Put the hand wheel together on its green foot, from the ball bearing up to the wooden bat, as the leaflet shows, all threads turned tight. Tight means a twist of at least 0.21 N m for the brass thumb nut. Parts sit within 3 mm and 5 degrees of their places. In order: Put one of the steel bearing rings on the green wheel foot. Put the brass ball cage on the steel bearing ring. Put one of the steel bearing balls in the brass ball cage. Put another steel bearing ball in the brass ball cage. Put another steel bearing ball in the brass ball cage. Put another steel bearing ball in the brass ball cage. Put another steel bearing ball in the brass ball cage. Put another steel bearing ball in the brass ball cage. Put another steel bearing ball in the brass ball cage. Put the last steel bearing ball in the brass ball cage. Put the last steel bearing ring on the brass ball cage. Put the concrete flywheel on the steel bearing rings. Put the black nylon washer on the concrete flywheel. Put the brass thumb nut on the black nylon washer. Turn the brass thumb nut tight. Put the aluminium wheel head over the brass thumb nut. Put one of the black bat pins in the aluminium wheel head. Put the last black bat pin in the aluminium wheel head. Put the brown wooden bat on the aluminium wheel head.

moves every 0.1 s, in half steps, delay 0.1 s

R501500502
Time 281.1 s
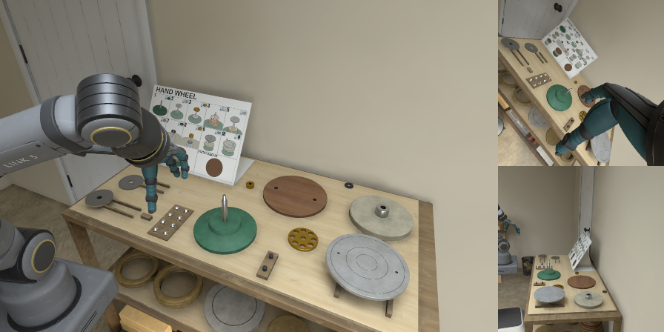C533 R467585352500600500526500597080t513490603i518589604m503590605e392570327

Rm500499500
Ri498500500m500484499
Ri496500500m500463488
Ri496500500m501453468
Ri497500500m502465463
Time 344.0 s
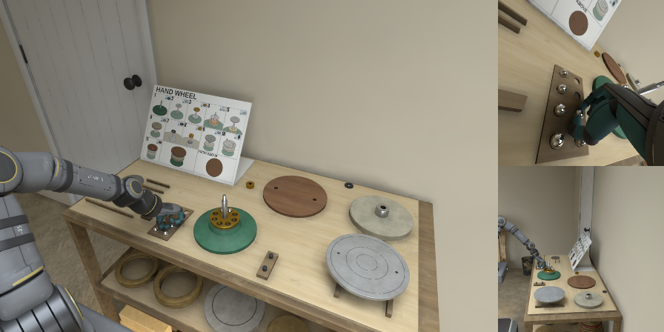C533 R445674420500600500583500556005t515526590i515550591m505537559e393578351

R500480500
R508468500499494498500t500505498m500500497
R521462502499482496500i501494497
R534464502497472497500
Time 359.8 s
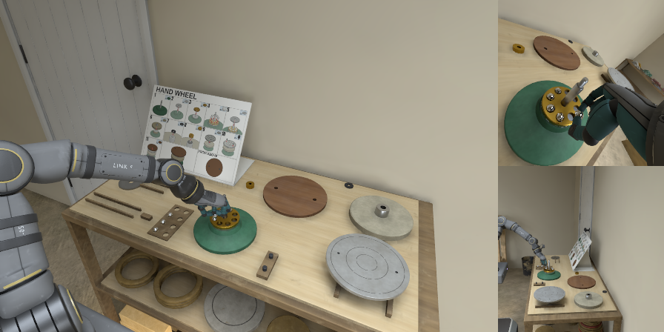C533 R481655411500599517600500503005t515526590i515549592m506537553e398578354

R504532501
R502518499
hold
hold
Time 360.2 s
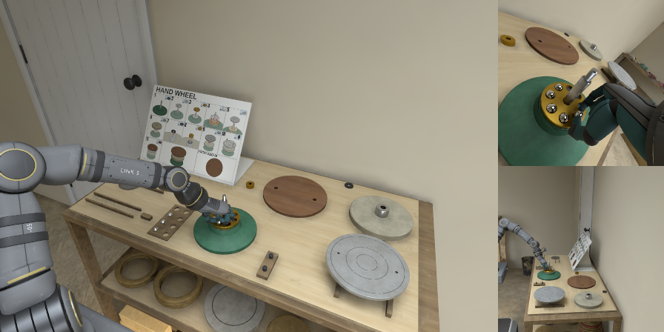C533 R482661411500599517600500498005t515526590i515549592m506537553e399582359

R502500499
hold
Rt500503499i500497498
Rt500500501i500499500
Rt500499500i500501500
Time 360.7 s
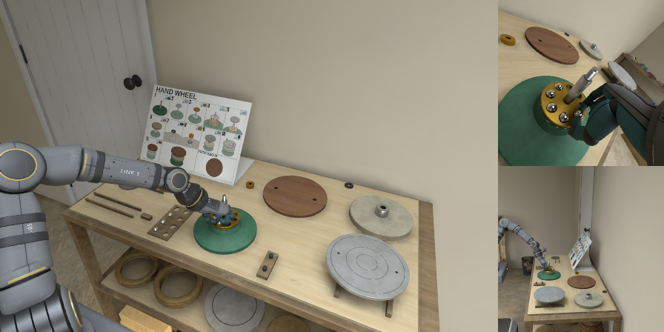C533 R482661411500599517600500498005t515525590i515549592m506537553e399582359

Rt500498500i500502500
Rt500498499i500503499
Rt500497500i500503500
Rt499494501i499508500m500499504
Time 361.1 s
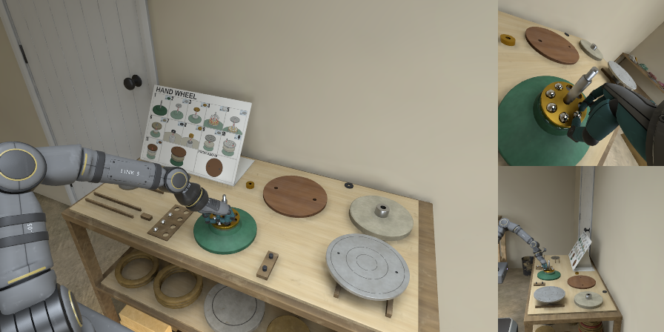C533 R482661411500599517600500498009t515523590i515552592m506537553e399582359

Rt499497500m500500505
Rm500500505
Rm500500505
R500490500m500500505
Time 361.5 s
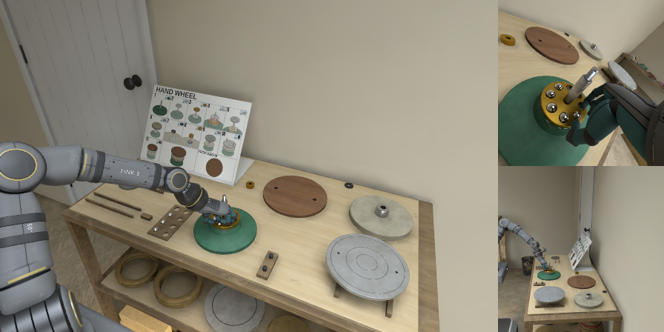C533 R482661411500599517600500498016t514519591i514559592m506537558e399582359

R500472500
R481458499
R446454502496496499500
R409466511492492500500
